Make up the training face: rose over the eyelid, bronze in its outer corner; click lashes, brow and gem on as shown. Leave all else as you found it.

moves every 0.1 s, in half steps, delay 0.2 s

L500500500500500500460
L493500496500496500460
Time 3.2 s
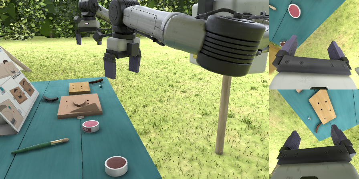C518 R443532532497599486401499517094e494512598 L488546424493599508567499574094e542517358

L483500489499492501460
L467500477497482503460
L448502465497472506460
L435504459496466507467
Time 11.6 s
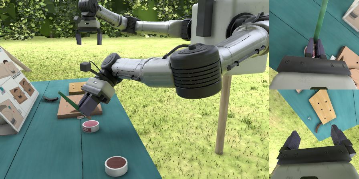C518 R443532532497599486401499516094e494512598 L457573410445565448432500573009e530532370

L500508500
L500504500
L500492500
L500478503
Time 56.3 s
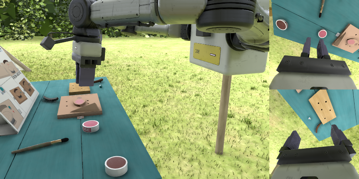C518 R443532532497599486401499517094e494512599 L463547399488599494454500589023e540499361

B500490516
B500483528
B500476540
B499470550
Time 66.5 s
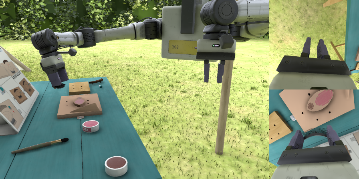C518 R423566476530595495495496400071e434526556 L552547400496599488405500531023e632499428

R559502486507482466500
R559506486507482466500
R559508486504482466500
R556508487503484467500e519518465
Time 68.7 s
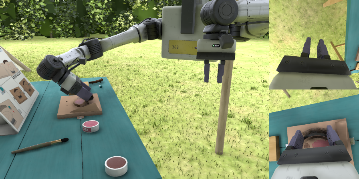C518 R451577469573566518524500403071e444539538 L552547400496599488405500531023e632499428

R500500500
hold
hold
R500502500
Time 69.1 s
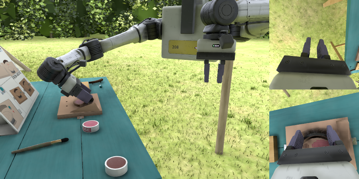C518 R451579470573566518524500403071e445540538 L552547400496599488405500531023e632499428

R500506500
R500512500
R500516500
R500518500
R500522500
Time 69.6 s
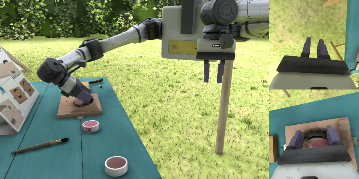C518 R451579469573566518524500403071e445540538 L552547400496599488405500531023e632499428

hold
hold
hold
R500506500
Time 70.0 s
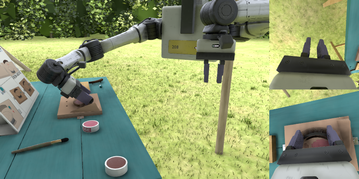C518 R451580469573566518524500403071e445541537 L552547401496599488405500531023e632499428

R500498500
R500496500
hold
hold
hold
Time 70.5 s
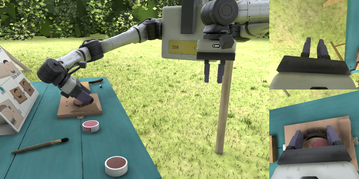C518 R451580470572567518524500403071e445540538 L552547400496599488405500531023e632499428

R500498500501500499517
hold
hold
hold
R499502501
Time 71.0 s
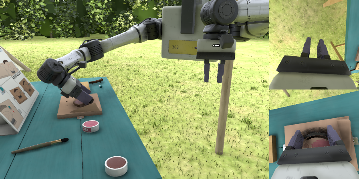C518 R451580469573566518524500403078e445540538 L552547400496599488405500531023e632499428

hold
R500502500
hold
hold
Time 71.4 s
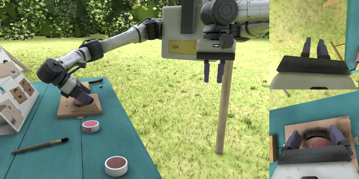C518 R451580470573566518524500403088e445540538 L552547400496599488405500531023e632499428

R500490500
R500476503499500501460
R499458513499498501460
R497448530497496503460
R495458558496490507500
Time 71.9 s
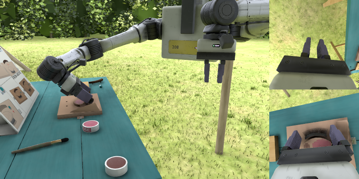C518 R451577470572567518524500403088e445539538 L552547400496599488405500531023e632499428

R495474585495486509500
R495486605495482509461
R496492613493480510500e466484607
R494496615493480510500
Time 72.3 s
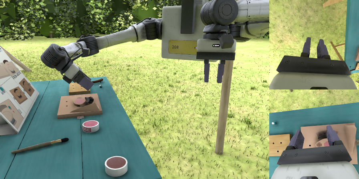C518 R450569484567571521532498405066e438536551 L552547400496599488405500531023e632499428

R493496613493480510500
R493500613495478509500
R494502612495478509500
R493504613495478509500
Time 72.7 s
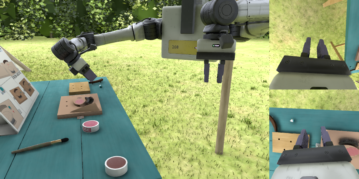C518 R450568505558577526544497410040e432533574 L552547400496599488405500531023e632499428

R493504613496478510500
R494508615496478510500
R494510612496478510500
R494510609497478509500
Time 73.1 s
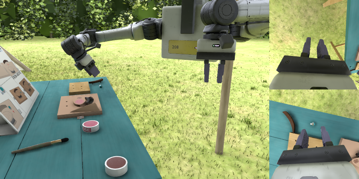C518 R449569532547583532559497420040e432529596 L552547400496599488405500531023e632499428

R494510601499480507500
R496508575499486504500
R498506547499490504500
R498502520
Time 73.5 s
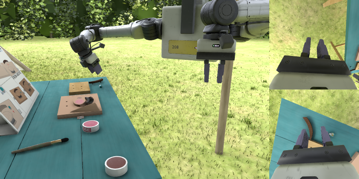C518 R448571554536586536571500429040e437522616 L552547401496599488405500531023e632499428

hold
R500500500
hold
hold
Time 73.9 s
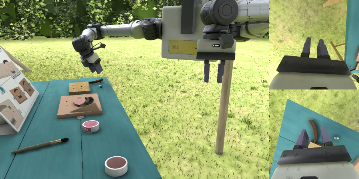C518 R447571558534587537573500432040e439519621 L552547400496599488405500531023e632499428

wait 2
R500516500500502500491
R500534500500504500500
R501546501
R501550501500504500500
R500540500
